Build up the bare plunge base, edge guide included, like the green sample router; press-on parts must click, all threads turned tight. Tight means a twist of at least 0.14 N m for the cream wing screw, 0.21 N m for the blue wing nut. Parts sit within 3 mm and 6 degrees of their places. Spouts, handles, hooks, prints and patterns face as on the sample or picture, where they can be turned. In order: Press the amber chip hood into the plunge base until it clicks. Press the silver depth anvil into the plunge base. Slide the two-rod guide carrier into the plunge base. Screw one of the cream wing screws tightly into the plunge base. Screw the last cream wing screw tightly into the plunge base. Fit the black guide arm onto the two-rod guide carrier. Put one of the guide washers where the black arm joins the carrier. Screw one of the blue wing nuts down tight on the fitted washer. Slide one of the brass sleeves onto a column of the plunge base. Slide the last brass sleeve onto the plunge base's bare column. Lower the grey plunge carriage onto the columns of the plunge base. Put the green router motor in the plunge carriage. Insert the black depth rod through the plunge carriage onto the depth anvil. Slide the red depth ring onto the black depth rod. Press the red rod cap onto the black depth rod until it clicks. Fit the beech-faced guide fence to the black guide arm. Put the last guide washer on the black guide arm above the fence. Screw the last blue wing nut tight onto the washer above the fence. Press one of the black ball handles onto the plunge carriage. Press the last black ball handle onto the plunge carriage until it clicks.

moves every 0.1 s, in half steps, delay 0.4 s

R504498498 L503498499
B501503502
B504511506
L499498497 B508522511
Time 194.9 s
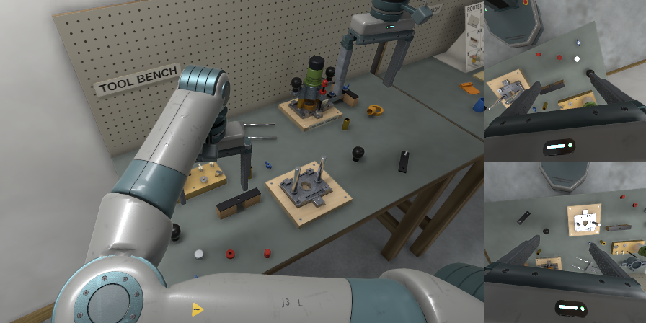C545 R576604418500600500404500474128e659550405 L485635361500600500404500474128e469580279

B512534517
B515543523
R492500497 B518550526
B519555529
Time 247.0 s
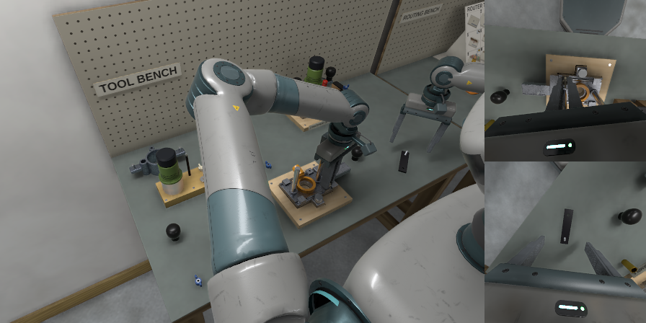C545 R642674442500600500410500544104e704596385 L564673400500600499418500442012e490576369

L497500497501650499500
L499500499501650499500
L499500499501648499500e493522501
L499500499500648497500
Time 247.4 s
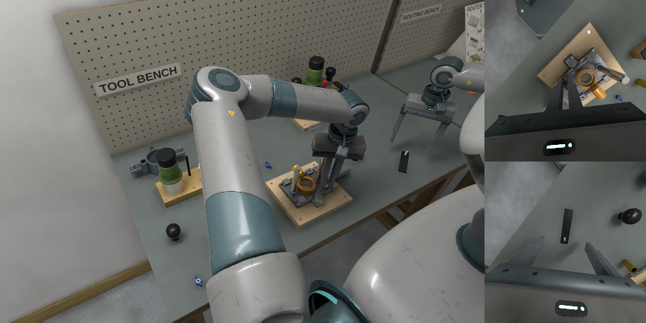C545 R642674442500600500410500544104e704596385 L564673400500600500402500521012e488580370

L499500499500648497500
L499500499500650500500e494516500
L499500499500650500500
L499500499499650499500
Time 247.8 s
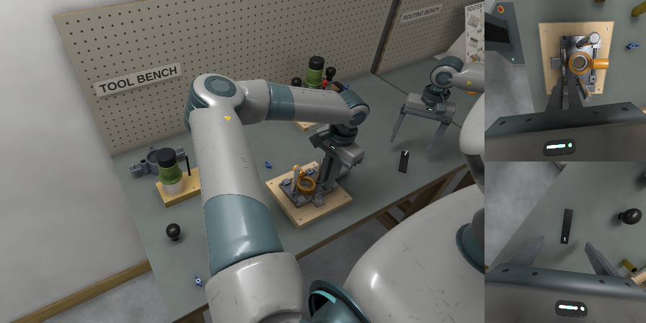C545 R642674442500600500410500544104e704596385 L564673400500600500460500592012e487584370

L499500499499648499500e499518501
L499500499500648500500
L499500499500648500500
L499500499500648500500e501514501
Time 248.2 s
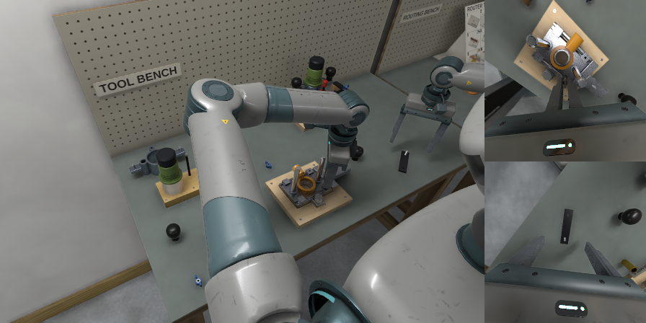C545 R642674442500600500410500544104e704596385 L564673400500600500532500595012e486586370

L499500499500648500500
L499500499500648500500
L499500499500648500500e501514501
L499500499500648500500
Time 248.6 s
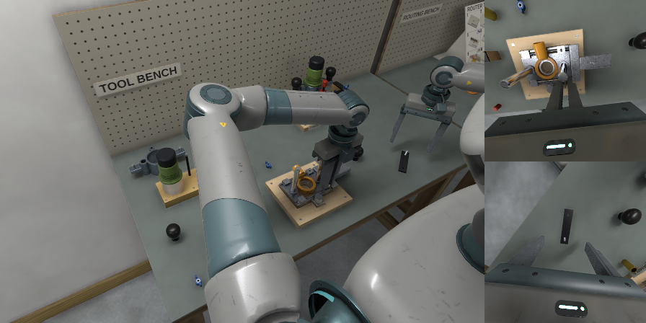C545 R642674442500600500410500544104e703596385 L564673400500600500595500530012e486589370

L499500499500644500500e504510502
L499500499500608500500
L499500499500562500500
hold
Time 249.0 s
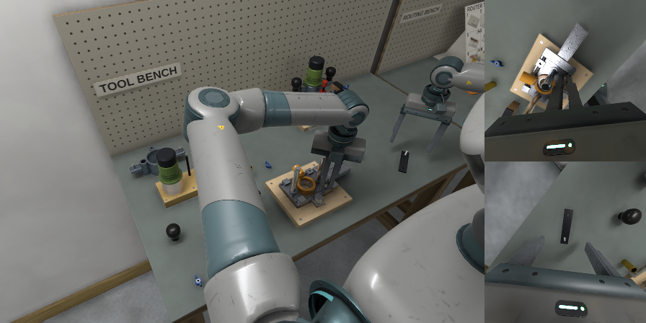C545 R642674442500600500410500544104e703595385 L564673400500600500587500450012e485590370

hold
hold
hold
L499500499500492500510
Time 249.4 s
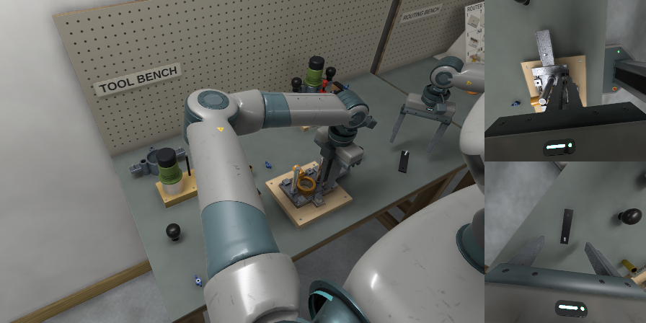C545 R642674442500600500410500544104e703596385 L564673400500600500548500412012e485591370

L499498499500484500500
L499486499500480500500
L499474499500480500500
L500468494500474500500
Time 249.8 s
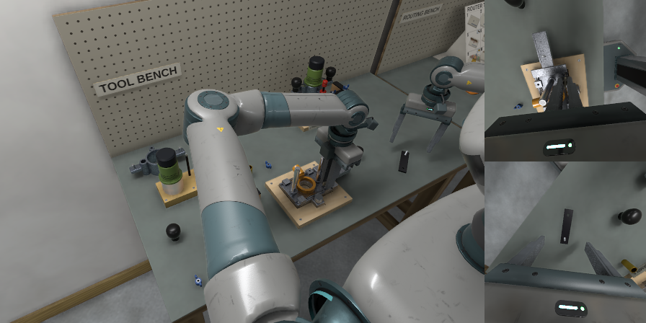C545 R642674442500600500410500544104e703596385 L564673400500600500545500411012e485591370

L502466493501458501500e508474500
L502478490501424501500e508476500
L502490493501390501500e508480500
L500498497500364500500e506488500
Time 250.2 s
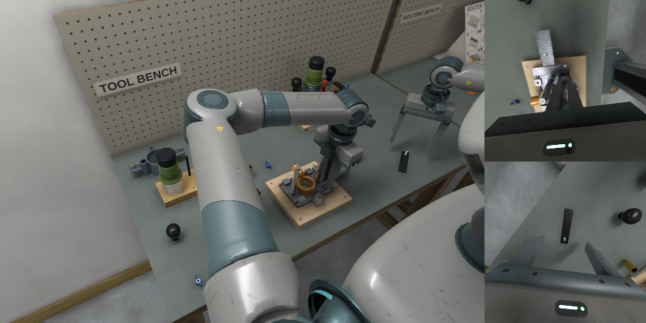C545 R642674443500600500410501544104e704596385 L564671400501600499555499417022e485590370

L499498499500354500500
L499500499500350500500
L500498497500348500500e508484500
L500498497500348500500
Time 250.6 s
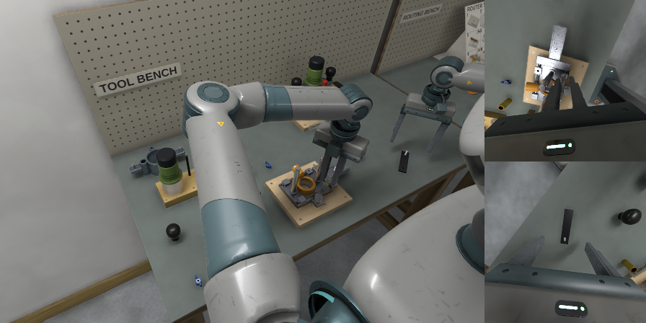C545 R642674442500600500410500544104e704596385 L564669399500600500585500447022e485587370

L500496497500348500500
L500498497500348500500e508486500
L499498496500348500500
L499498496500348500500e510478499
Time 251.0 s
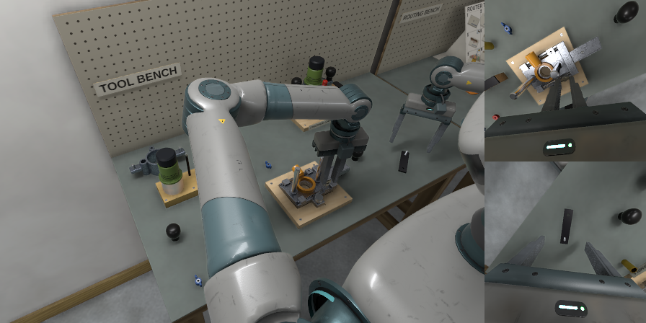C545 R642674442500600500410500544104e704596385 L564669400500600500592500538022e486584370

L499498496500348500500
L500498497500348500500
L499498499500348500500e510480499
L499498499500348500500
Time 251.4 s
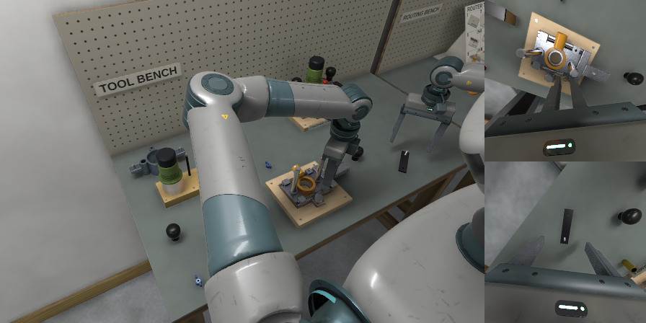C545 R642674442500600500410500544104e704596385 L564669399500600500532500595022e487581369

L499498499500348500500e511474498
L499498496500348500500
L500498497500348500500e513472496
L499498496500348500500
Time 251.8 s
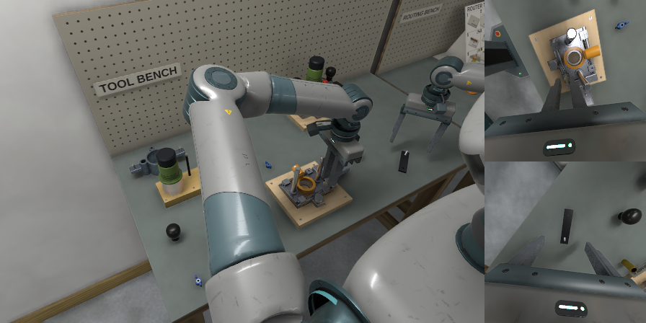C545 R642674442500600500410500544104e704596385 L564669400500600500459500591022e488578369

L499498499500348500500e519470496
L500498497500348500500
L500498497500348500500
L500498497500348500500e521466494
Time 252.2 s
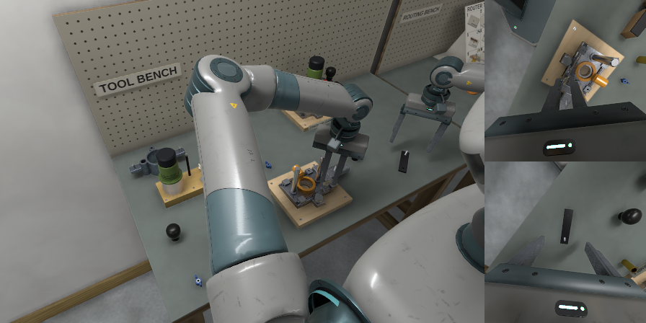C545 R642674442500600500410501544104e704596385 L564669400500600500402500518022e490572369

L497498497500348500500
L499496499501348499500e527458491
L499498496500354500500
L499504499500386500500
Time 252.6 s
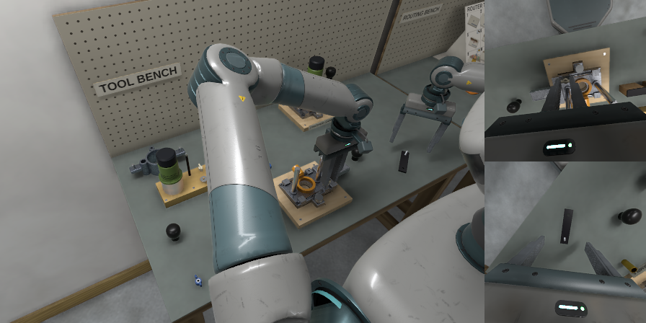C545 R642674442500600500410500544104e704596385 L564669399500600500422500438022e493567368

L496512501500424500500
L497512503501460499500
hold
hold
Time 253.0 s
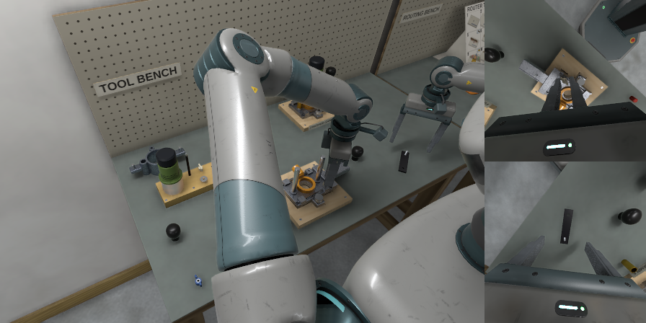C545 R642674442500600500410500544104e704596385 L564669399500600500491500400022e497561366

hold
hold
L497498497500510500478
L497498497500526500500
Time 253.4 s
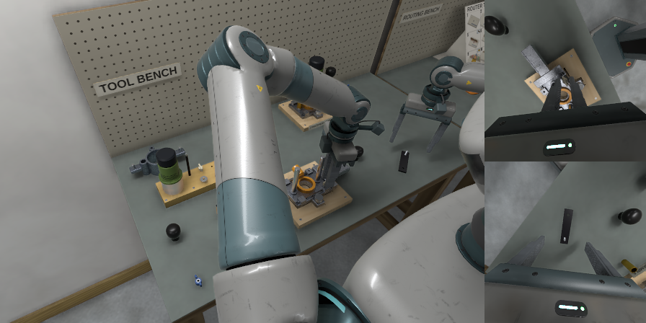C545 R642674442500600500410500544104e703596385 L564671400500600500508500400022e498560366

L497498497500566500500e493522507
L497498497500608500500
L499498499500638500500
L499498499500650500500e480544511
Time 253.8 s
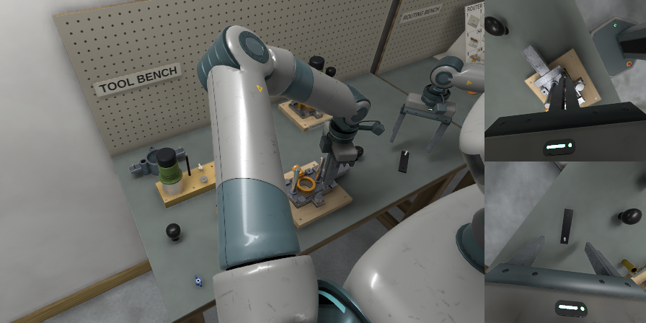C545 R642674442500600500410500544104e704596385 L564671400500600500504500400004e497561366

L499498499501654501500
L500498497500656500500
L500498497500654500500e484540506
L500498497500652500500
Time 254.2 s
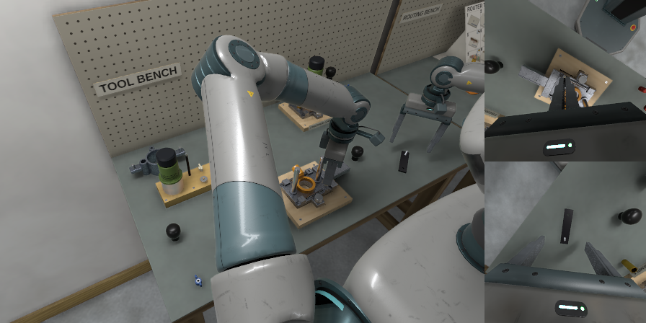C545 R642674442500600500410500544104e704596385 L564671400500600500450500414004e494565367

L500498497501650499500e491532505
L500498497501650499500
L500498497501650499500
L500498497500650500500e493528504
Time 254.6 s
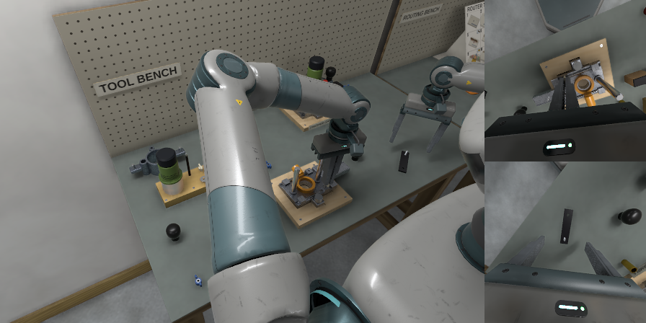C545 R642674442500600500410501544104e704596385 L563671400500600499400500493004e490573369

L500498497500650500500
L500498497500650500500e494524503
L500498497501650499500
L500498497500650500500e497524503
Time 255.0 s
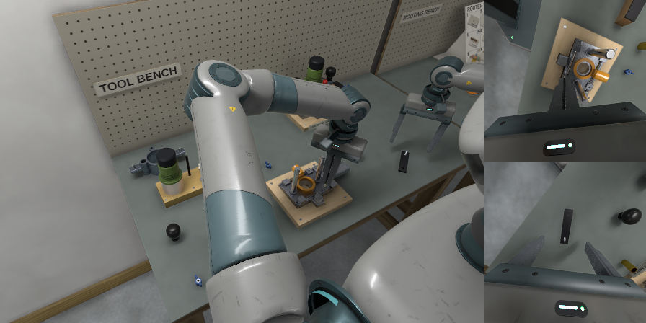C545 R642674442500600500410500544104e704596385 L563671400500600500429500570004e488577369

L502498496500650500500
L502498496500650500500e496520501
L499498496499650499500
L499498496500650500500e499516501
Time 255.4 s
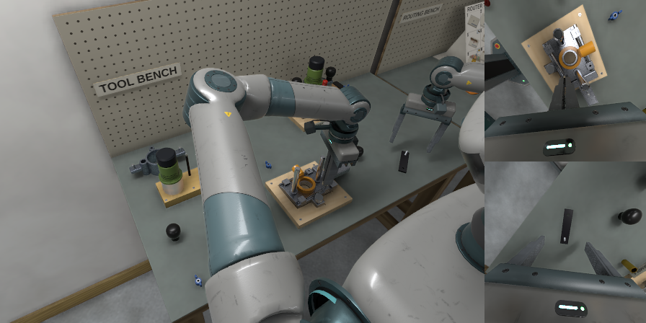C545 R642674442500600500410500544104e704596385 L563671400500600500494500600004e488580370

L499498496500650500500
L499498496500648500500
L499498496500648500500e499516501
L500498497500650500500
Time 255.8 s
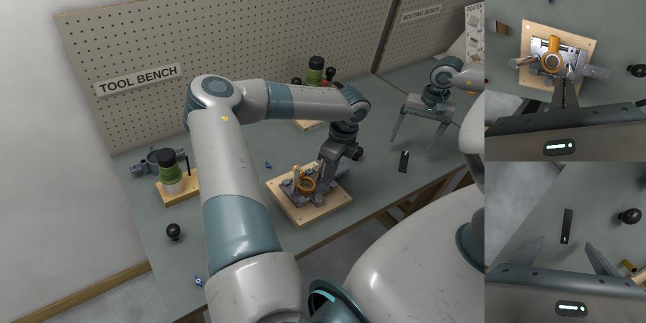C545 R642674442500600500410500544104e704596385 L564671400500600500578500563004e486584370

L500498497500650500500
L500498497500650500500e501514501
L497498497500642500500
L497498497500602500500
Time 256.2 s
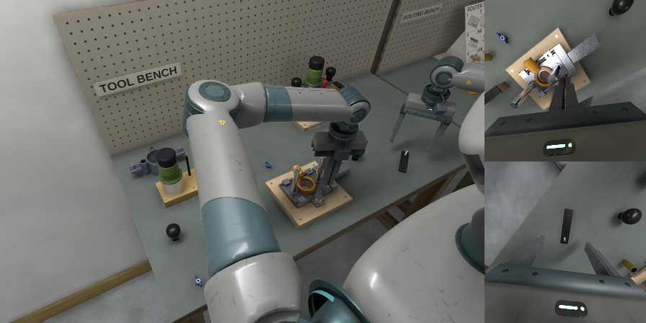C545 R642674442500600500410500544104e704596385 L564671400500600500599500484004e486586370

L497498497500558500500
hold
hold
hold
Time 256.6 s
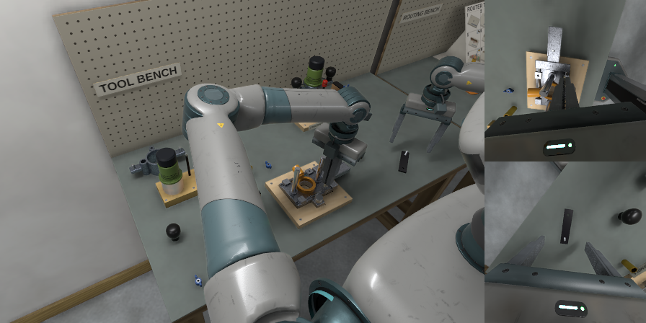C545 R642674442500600500410500544104e704596385 L564671400500600500559500419004e485588370

hold
L497498497500492500518
L497498497500480500500
L500490494499456501500
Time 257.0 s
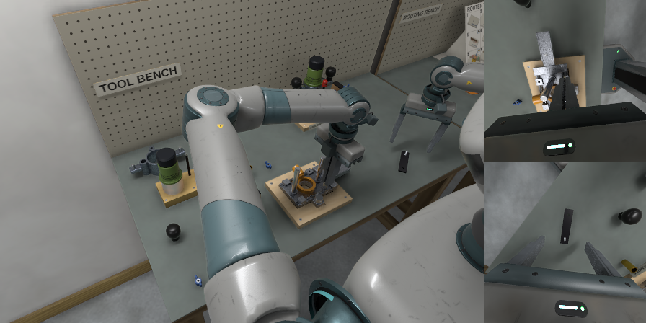C545 R642674442500600500410500544104e704596385 L564671400500600500550500413004e485589370

L503484492500430503500e508482500
L505482493500400503500e511478500
L502488496501376501500e508480500
L500496497500362500500e506488500
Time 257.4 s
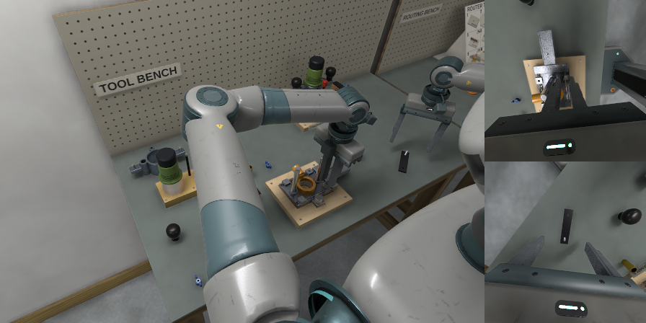C545 R642674442500600500410500544104e703596385 L563671400500600500558500419022e485589370

L500498497501356499500
L499498496500354500500e508486500
L499498496501352501500
L500498497501352501500
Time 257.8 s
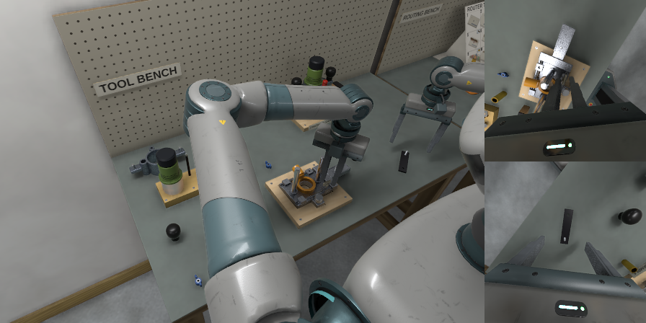C545 R642674442500600500410500544104e704596385 L564669400499600500595500468022e486585370

L500498497501352501500e507482499
L499498499500352500500
L497496497500352500500
L500498497501352499500e510480499
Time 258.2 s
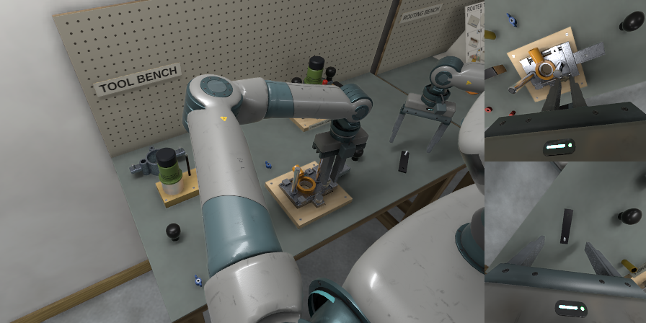C545 R642674442500600500410500544104e704596385 L564669399499600500587501548022e487583370

L500498497501352501500
L500498497501352501500
L500498497500352500500e511474498
L497498497500352500500
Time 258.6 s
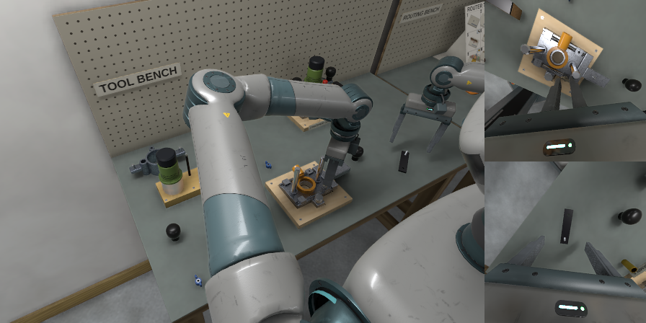C545 R642674442500600500410500544104e704596385 L564669400500600500523500597022e487580369

L497498497500352500500
L500498497501352501500
L500498497501352501500e516472496
L500498497503352500500
